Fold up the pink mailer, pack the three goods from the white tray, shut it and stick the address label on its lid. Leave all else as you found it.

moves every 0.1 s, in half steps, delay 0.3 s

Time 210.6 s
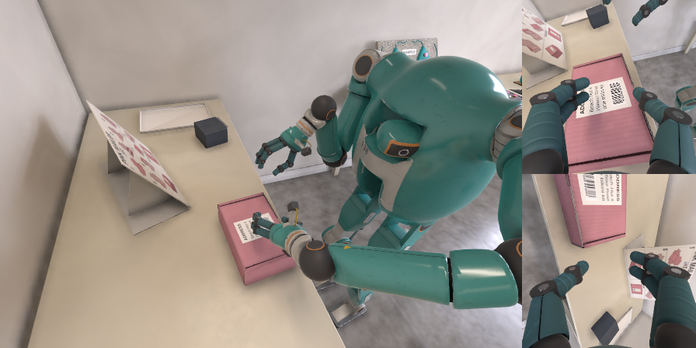C541 R513632407438574474432432471059t500462646i512538647m488538646e578651451 L515640359465550579593527524060t500542645i512465647m488463647e598581295

L533476445
L524484461
L512492481
hold
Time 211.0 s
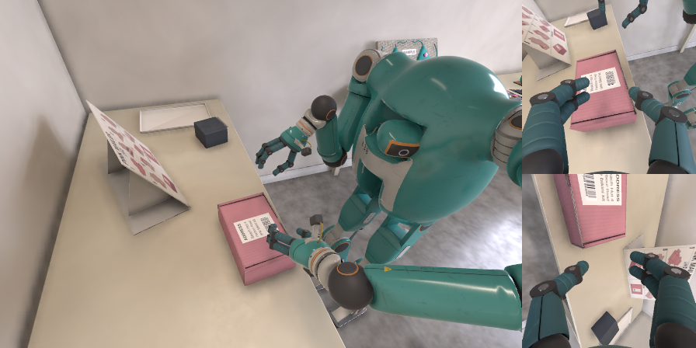C541 R514631407438574474432432471059t500462646i512538647m488538646e578651452 L524632344465550579593527524056t500537646i512465647m488464647e611575288

L498502501
hold
hold
hold
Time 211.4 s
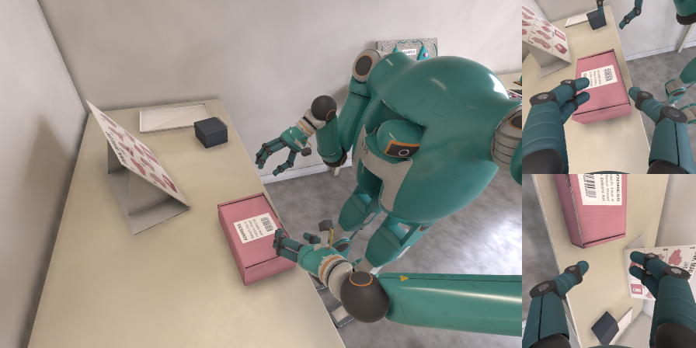C541 R514632407438574474432433471059t500462646i512538647m488538646e578651452 L526630340466550579593526524056t500537646i512465647m488464647e615573286

hold
hold
hold
hold
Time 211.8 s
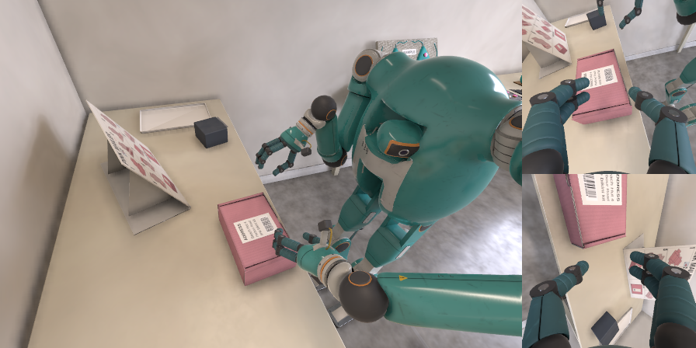C541 R514632407438574474432433471059t500462646i512538647m488538646e578651452 L526630340466550580593526524056t500537646i512465647m488464647e614573287

hold
hold
hold
hold
